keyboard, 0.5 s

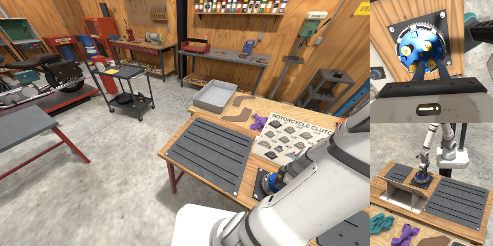R 465 627 241, 0 100 -1, -65 -1 -76, 32. Base. Camera 1584, 0 68 74, 100 0 0

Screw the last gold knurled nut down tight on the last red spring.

> q25 x32
